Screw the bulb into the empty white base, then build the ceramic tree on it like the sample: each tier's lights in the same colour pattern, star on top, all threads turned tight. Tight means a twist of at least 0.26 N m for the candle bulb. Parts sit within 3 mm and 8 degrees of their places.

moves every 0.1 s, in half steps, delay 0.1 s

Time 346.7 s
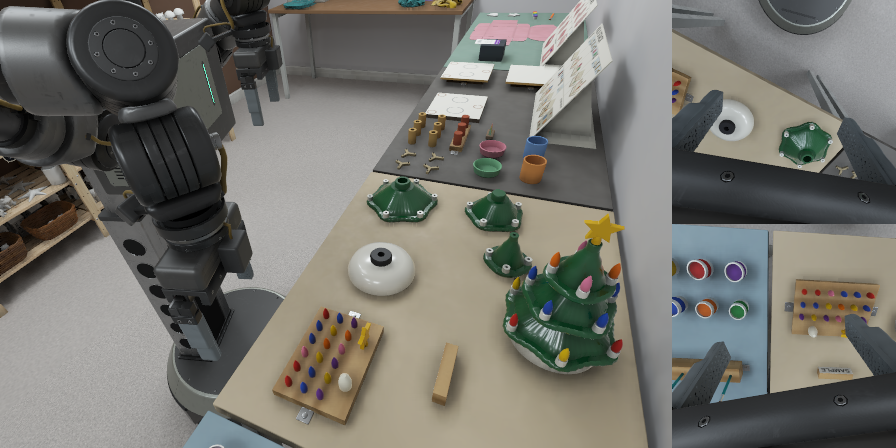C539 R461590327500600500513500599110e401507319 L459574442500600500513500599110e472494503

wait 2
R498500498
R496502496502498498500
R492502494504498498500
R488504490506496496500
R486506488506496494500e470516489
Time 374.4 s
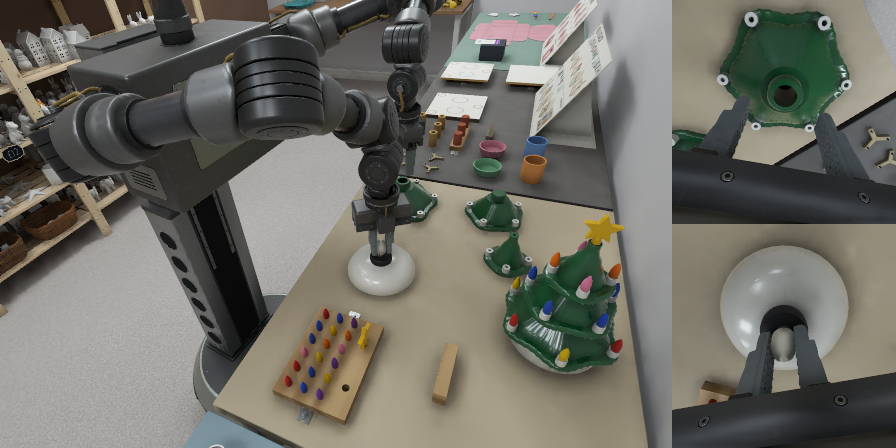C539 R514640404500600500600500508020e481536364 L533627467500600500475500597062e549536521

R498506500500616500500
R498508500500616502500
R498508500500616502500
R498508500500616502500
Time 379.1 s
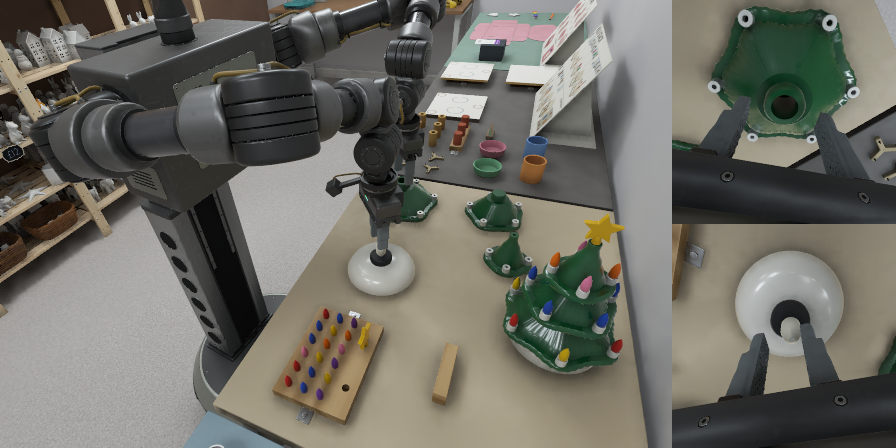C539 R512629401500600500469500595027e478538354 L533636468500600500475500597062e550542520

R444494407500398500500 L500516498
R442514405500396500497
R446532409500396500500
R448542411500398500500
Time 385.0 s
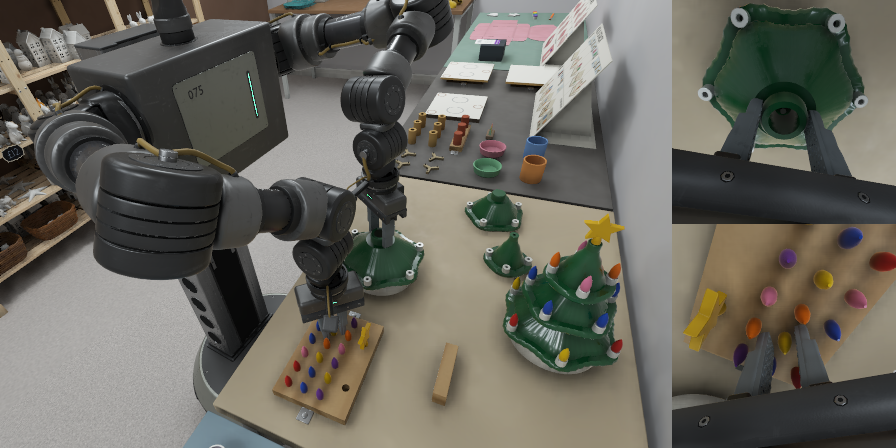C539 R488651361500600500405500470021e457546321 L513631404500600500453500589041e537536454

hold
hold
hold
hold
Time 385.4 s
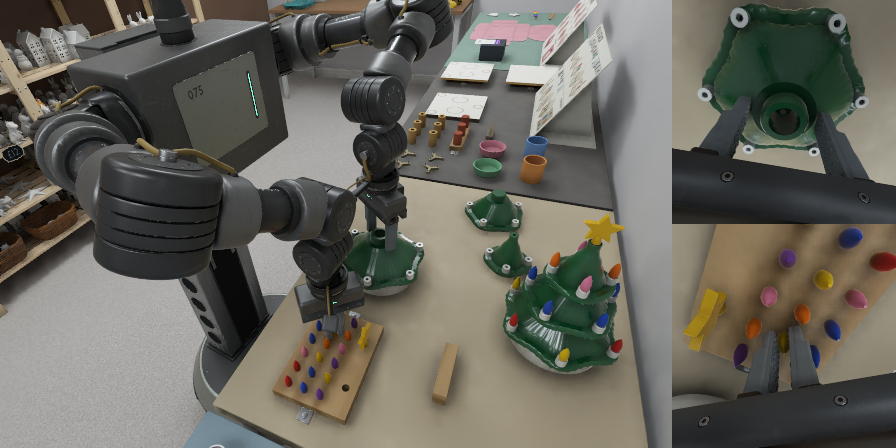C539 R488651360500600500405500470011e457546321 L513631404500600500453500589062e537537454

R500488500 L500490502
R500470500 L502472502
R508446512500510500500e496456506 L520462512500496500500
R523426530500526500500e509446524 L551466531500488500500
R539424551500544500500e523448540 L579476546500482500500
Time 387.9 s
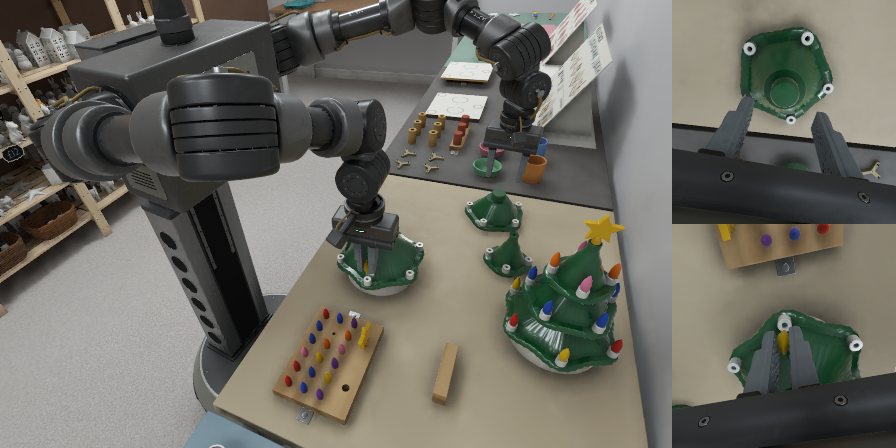C539 R505632383500600500407500537011e470536341 L590627448500600500413500549056e551539492

R500500502 L500498500
hold
L500498500
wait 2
R498510500
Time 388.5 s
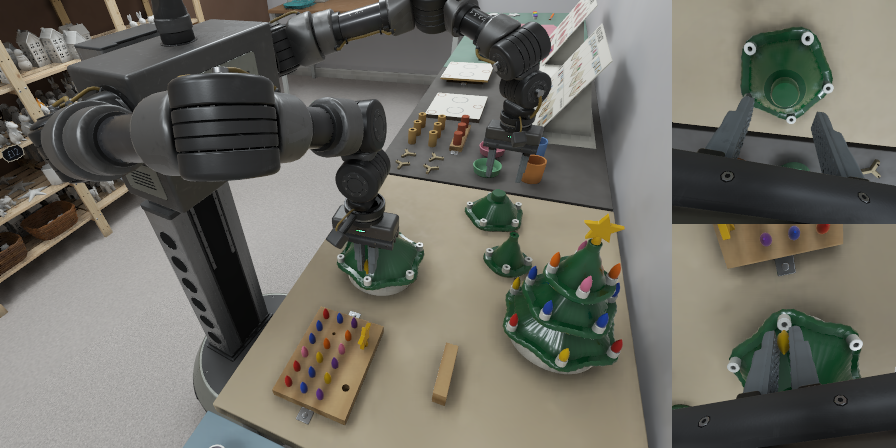C539 R505632384500600500407500537011e470536341 L590627448500600500413500549056e551538492

R498520500
R500528500
R502526500
R500520500
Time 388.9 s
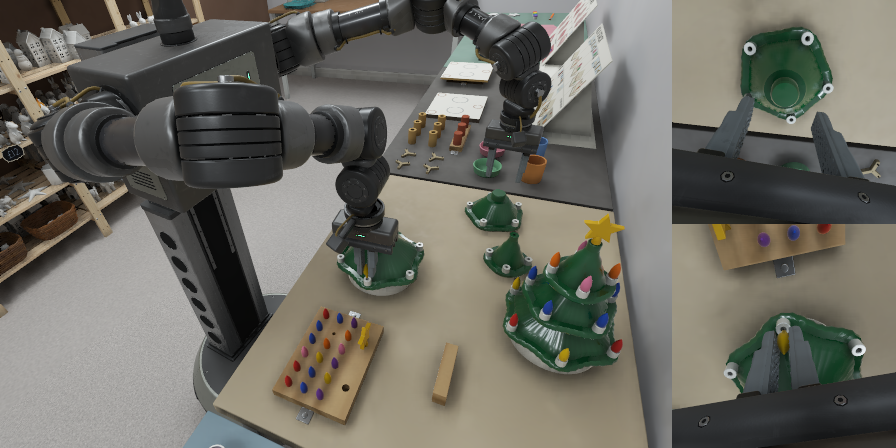C539 R505637384500600500407500537011e472540341 L590627448500600500413500549056e551538492

R498514500
hold
R500502500
hold
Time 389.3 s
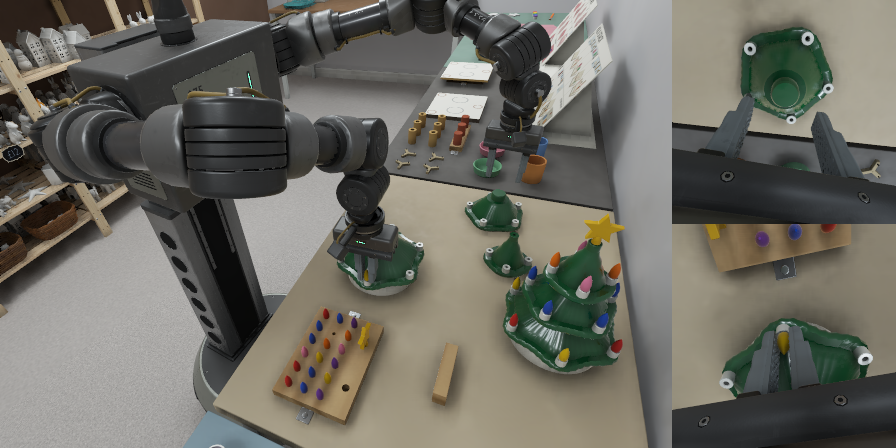C539 R505639384500600500407500537011e472541341 L590627448500600500413500549056e551538492

hold
R500500500500500500510
hold
hold
hold
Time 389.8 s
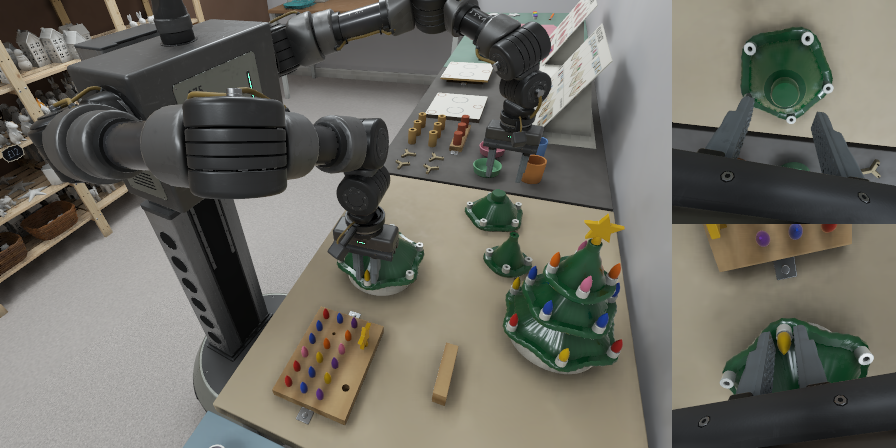C539 R505639384500600500407500537021e472541341 L590627448500600500413500549056e551538492

R500496500
R500482500
R496464498500498500500
R480446488500482500500
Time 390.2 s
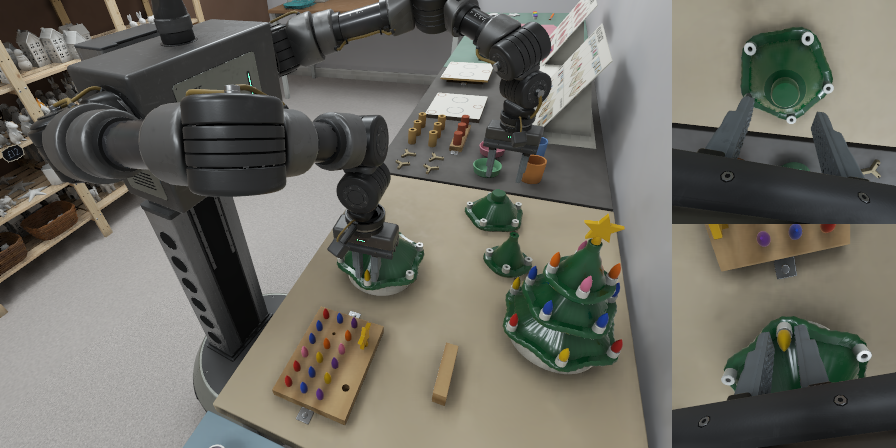C539 R505637384500600500407500537021e472540341 L590627448500600500413500549056e551538492

R457444475500464500500e461446469
R437472459500444500500e453462453
R423512452502432500500e453492445
R425548454502434502500
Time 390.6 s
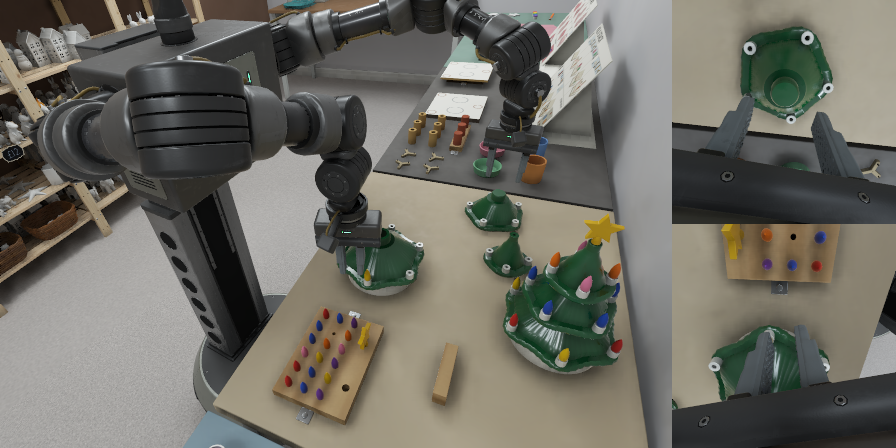C539 R496629378500600500400500509021e465532335 L590627448500600500413500549056e551539492

R437568461500444502500
R457578475500462500500
R476578487500478500500
R490562496500490500500
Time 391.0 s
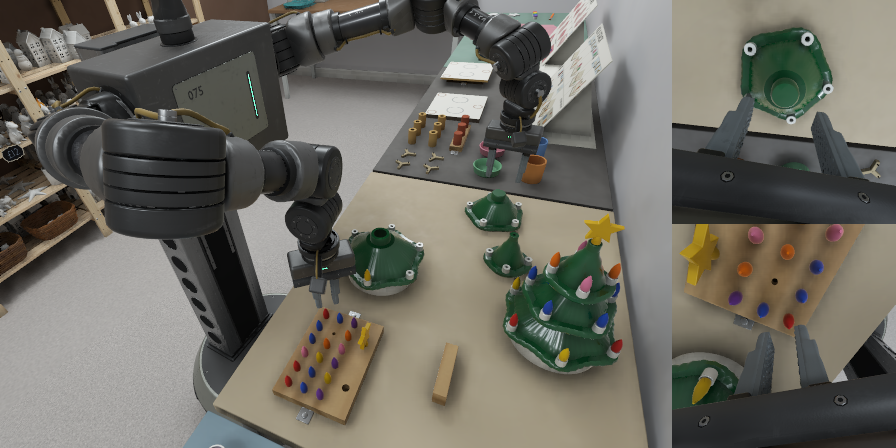C539 R485643371500600501403500474021e460539326 L590627448500600500413500549056e551539492

R496542500
R500520500
hold
hold
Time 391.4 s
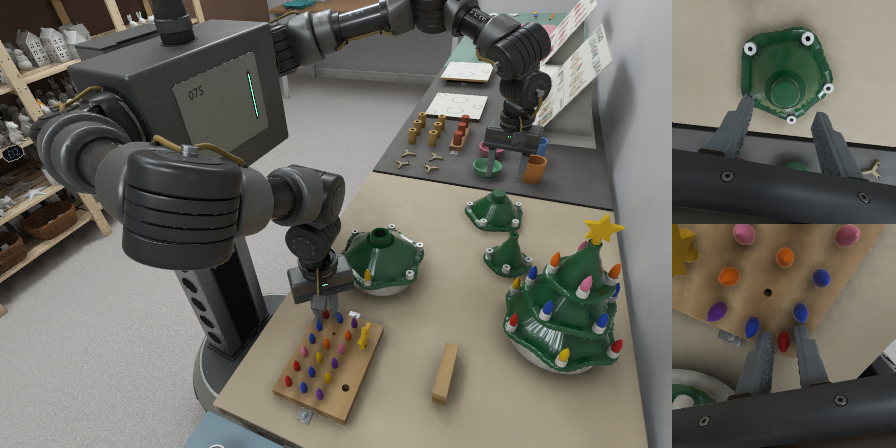C539 R484651371500600501404500471021e461547325 L590627448500600500413500549056e551539492

hold
R500500500500500500488
hold
hold
hold
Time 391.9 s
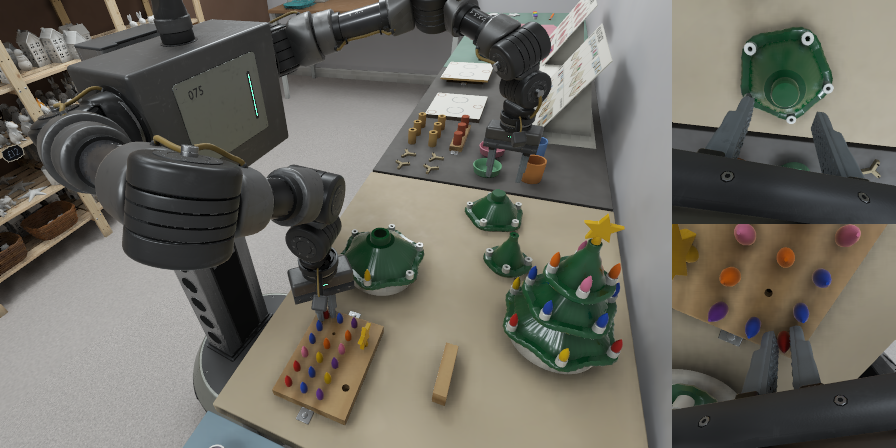C539 R484651371500600501404500471011e461547325 L590627448500600500413500549056e551539492

R498488500
R500468500
R506442508500504500497e496448510
R514418522500508500500
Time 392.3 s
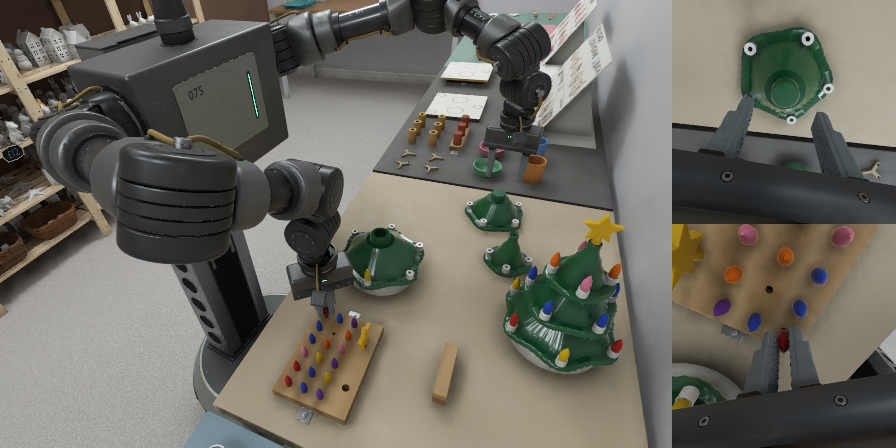C539 R484647371500600501404500472011e460545325 L590627448500600500413500549056e551539492

R527410539500514500500
R539414555500520500500
R550428569498524502500
R556440579498528502500
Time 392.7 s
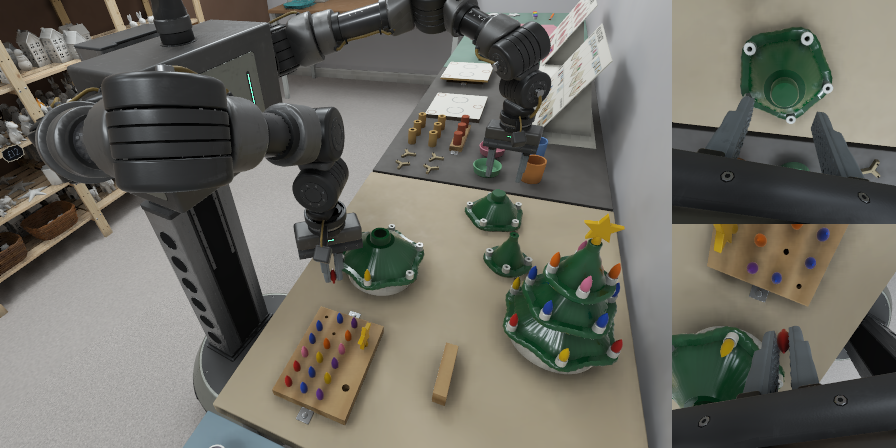C539 R490629379500600501402500483011e462532331 L590627448500600500413500549056e551539492

R560454585500530500500e544470583
R562464589500532500500e544480587
R564476591500532500500e546494589
R564486593500534500500e546508593
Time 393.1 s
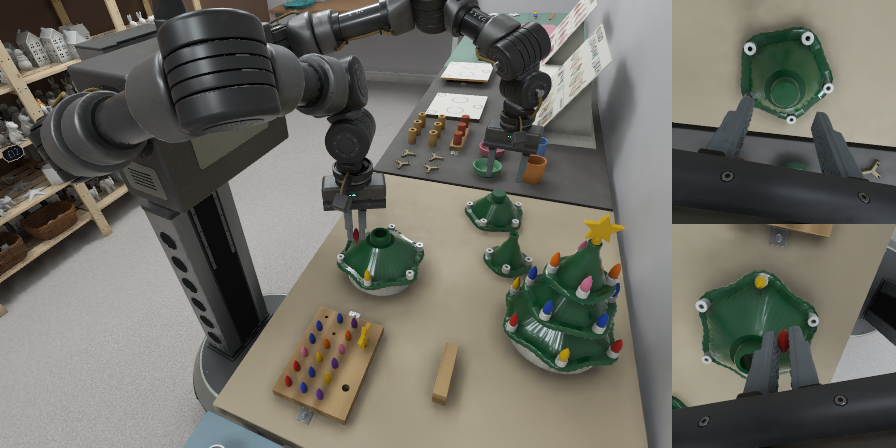C539 R502620397499600500400499504011e470525348 L590627448500600500413500549056e551539492

R566500593500534498500e544518595
R564516591500532498500e540526599
R560532583500530498500
R547550567500524500500
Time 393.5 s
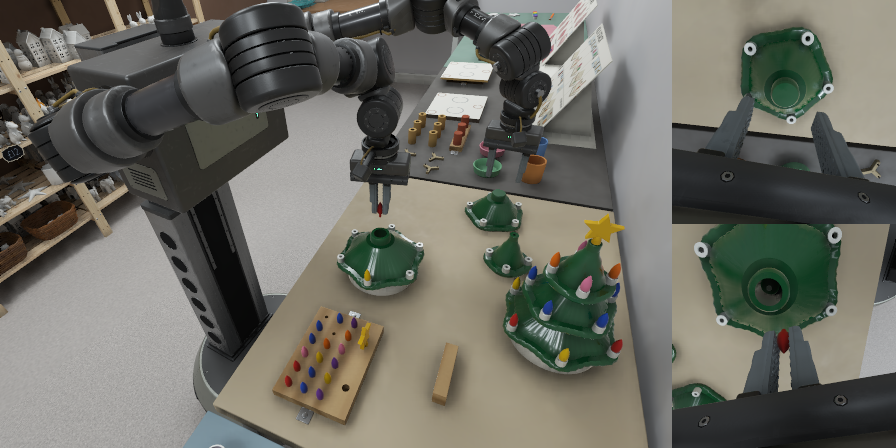C539 R516621416499600500404500527011e479528368 L590627448500600500413500549056e551539492

R533558545500516498500
R516552522500508498500
R506534508
R502516500 L498498498
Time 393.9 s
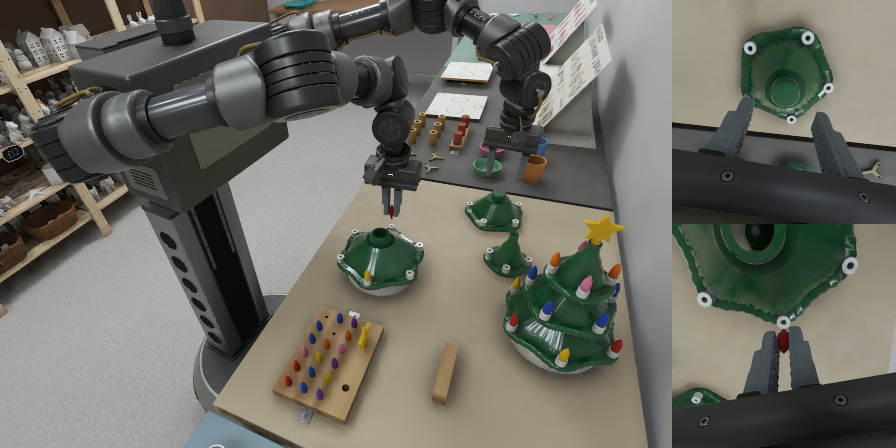C539 R522632424500600500407500537011e485539381 L590627448500600500413500549056e551539492

hold
hold
hold
R500508500
R500518502
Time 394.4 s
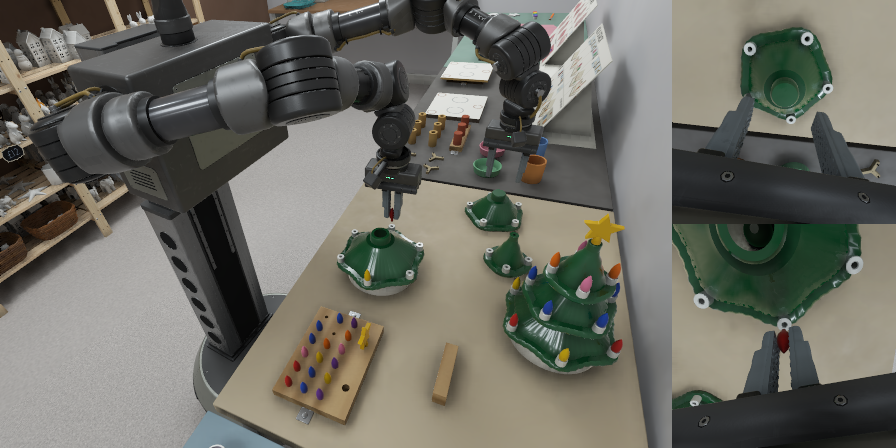C539 R522633424500600500407500537011e485540380 L590627448500600500413500549056e551539492

R498524502
R498524500
R500522500
R500516500
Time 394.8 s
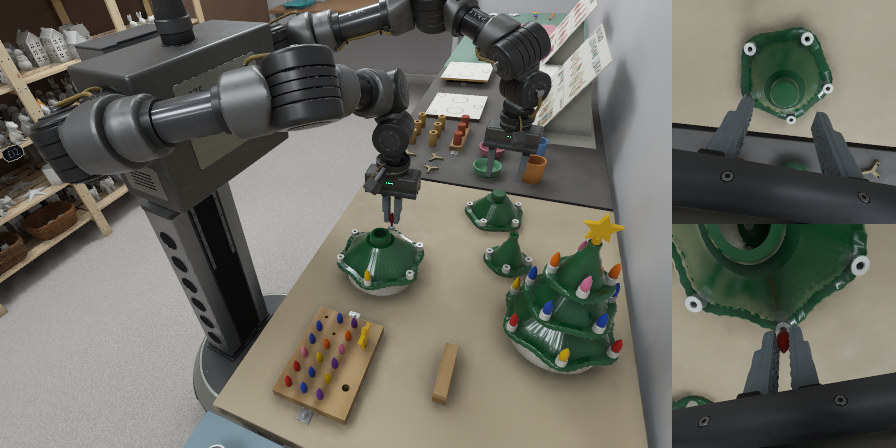C539 R522637424500600500407500537011e486543381 L590627448500600500413500549056e551539492

hold
hold
hold
R500500500500500500510
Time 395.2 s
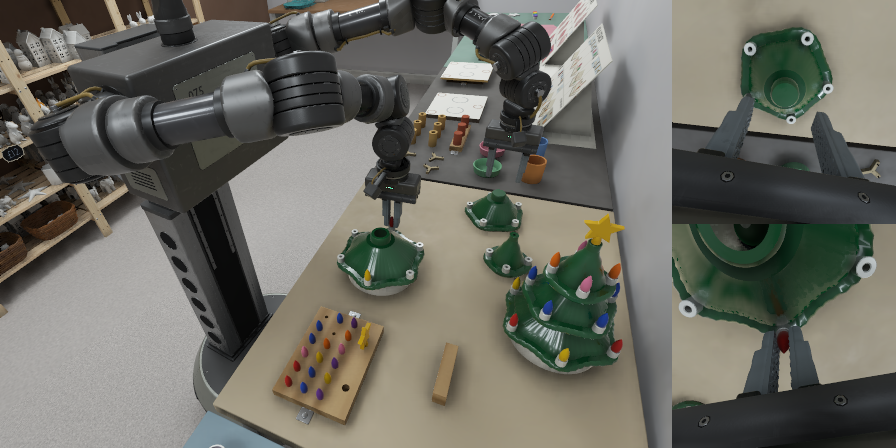C539 R522639424500600500407500537011e486544381 L590627448500600500413500549056e551539492

hold
hold
hold
R498488498
R498468498
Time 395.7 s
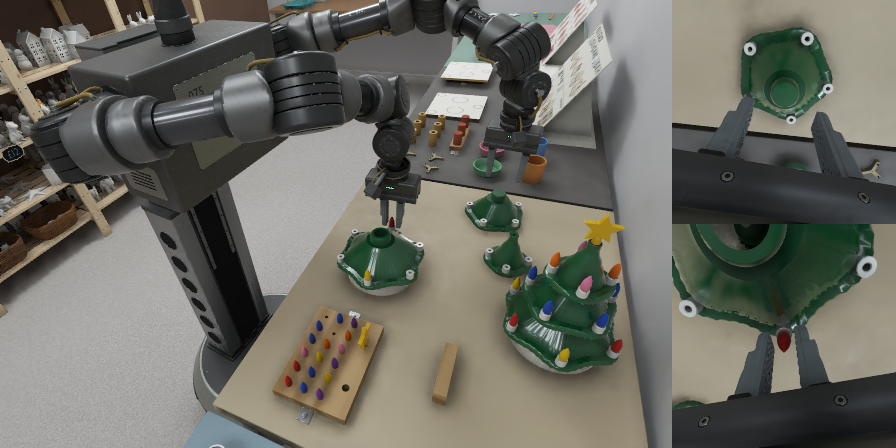C539 R522639424500600500407500537021e486544381 L590627448500600500413500549056e551539492

R494446486500498500500
R481430464500492500500e481440460
R467428437500484500500e470432431
R456444415500478500500e464442411
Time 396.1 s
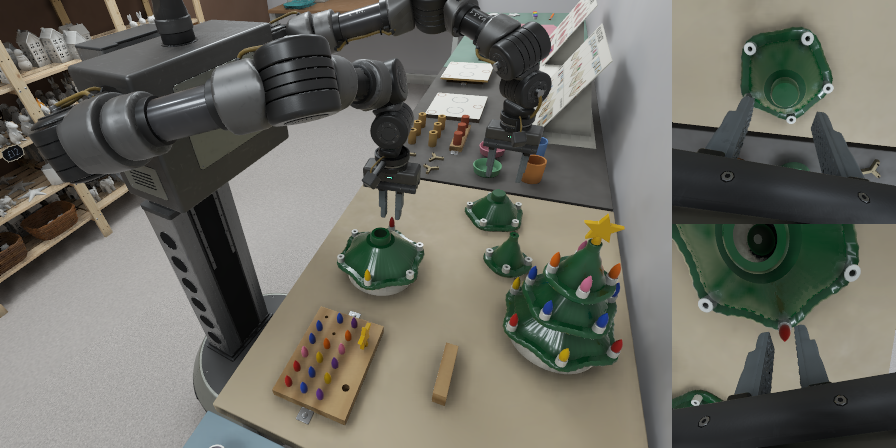C539 R520629421500600500406500535021e484537377 L590627448500600500413500549056e551538492

R450464405502474500500e460460403
R448478399502474502500
R446488397500472502500
R446496399500472502500
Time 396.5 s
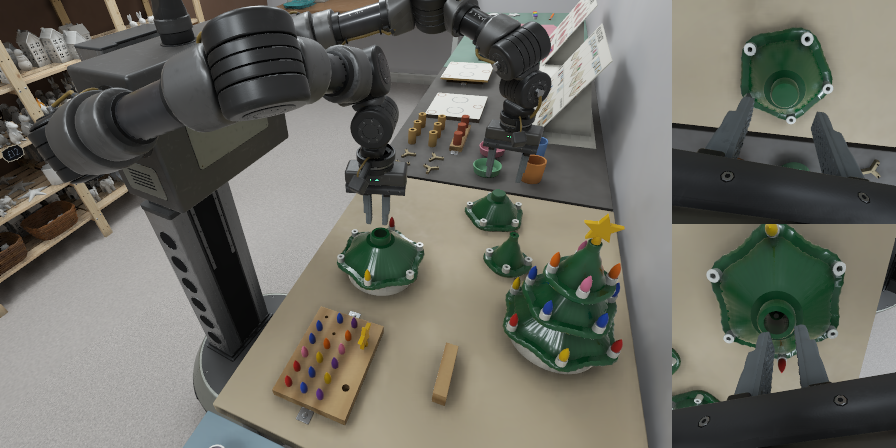C539 R511621403501600500402501519021e476527357 L590627448500600500413500549056e551539492

R446504397500472500500
R448510397500474500500e442494415
R448518399498474500500e442498423
R448524401498474500500e440506425
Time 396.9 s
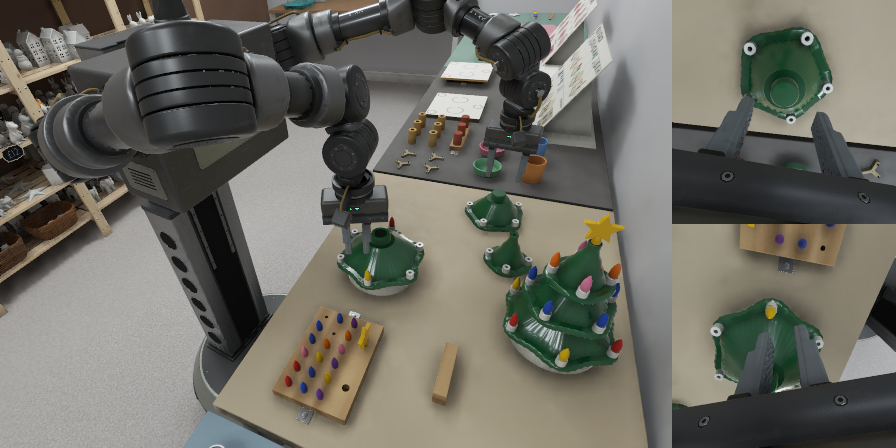C539 R500621382500600501400501499021e464525338 L590627448500600500413500549056e551538492

R448532405500474502500e440518425
R450538405500476502500e440524429
R452550409500476500500e443534435
R456564419500478500500e451546443
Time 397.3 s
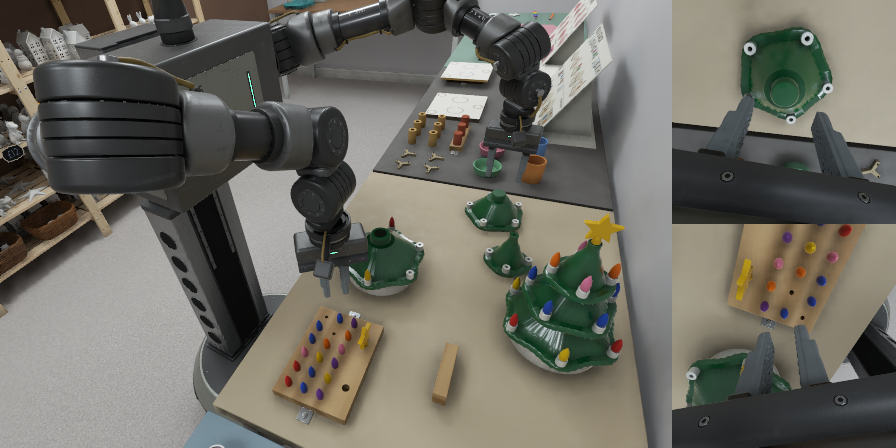C539 R489627362500600500402500481021e452528323 L590627448500600500413500549056e551538492

R465578433500482500500e467554457
R477586454500488500500
R487578476498494500500
R496560492e502562488
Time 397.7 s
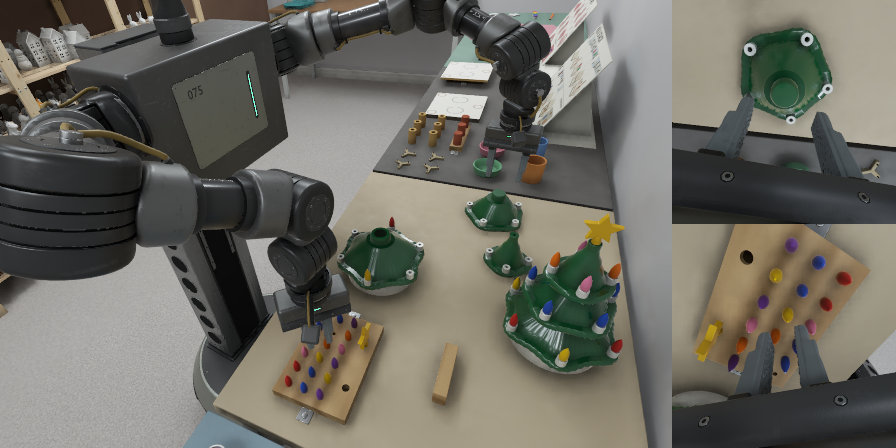C539 R482644347500600501405500468021e445542313 L590627448500600500413500549056e551538492

R500534498e500548492
hold
hold
hold
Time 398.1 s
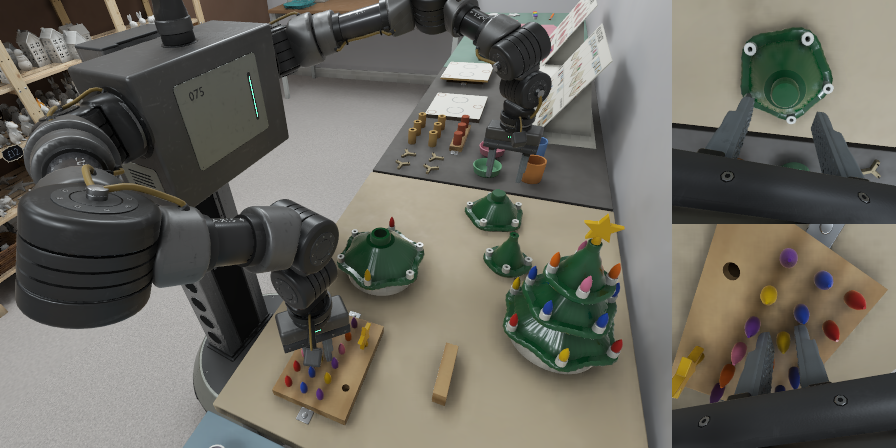C539 R482651347500600500405500467021e445548311 L590627448500600500413500549056e551539492

R500500502
hold
R500500500500500500488
hold
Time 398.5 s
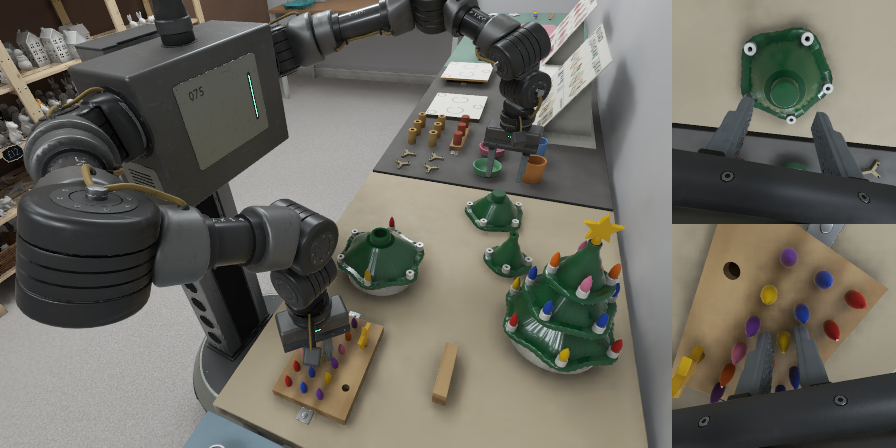C539 R482651347500600500405500468021e445548312 L590627448500600500413500549056e551539492

hold
hold
R500496500
R500480500500500500497
R500458504
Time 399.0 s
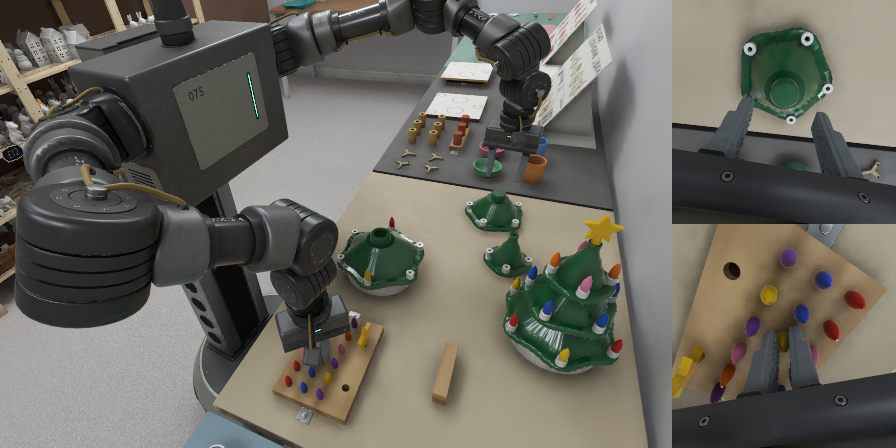C539 R482651347500600500405500468011e445548312 L590627448500600500413500549056e551539492

R505436524500496500500
R511424548500492500500
R520430576500490500500
R524450593500488500500e555458553
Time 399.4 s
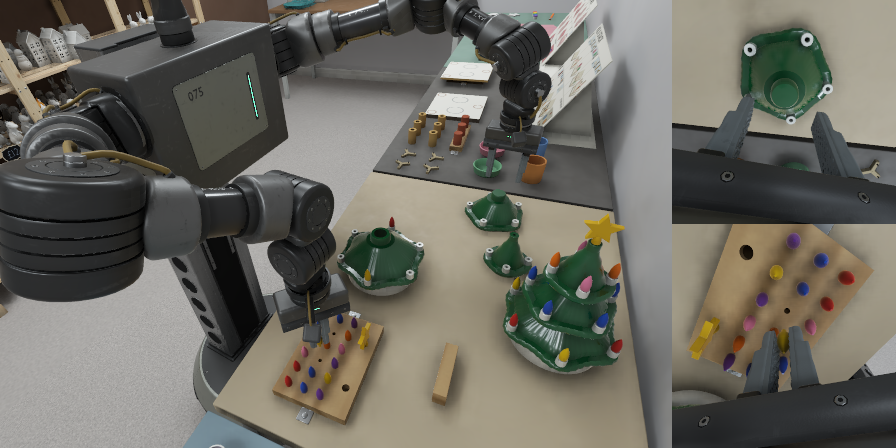C539 R483639351500600500406500465011e445540314 L590627448500600500413500549056e551539492

R526466605500486500500e570468568
R526476607500486500500e570478572
R526482611502486502500e570486578
R526486609502486500500e564488581
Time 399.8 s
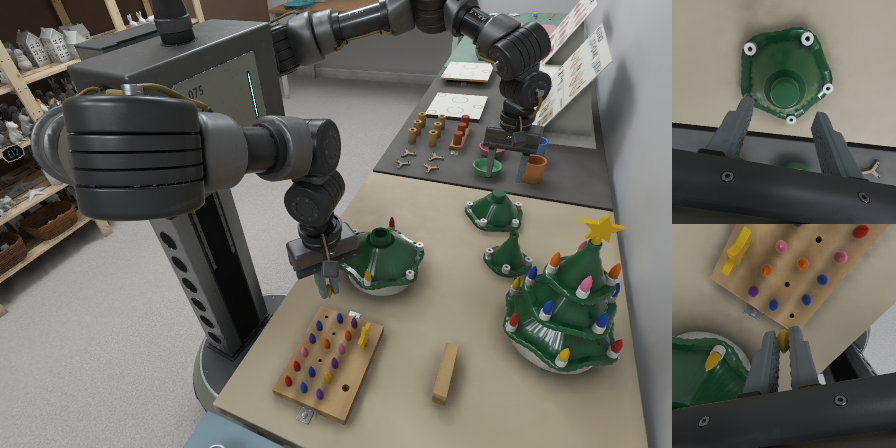C539 R488631372501600500410500457011e458533326 L590627448500600500413500549056e551538492

R526490611500486500500
R528494613500486500500
R528498611500486500500
R526502607502486500500
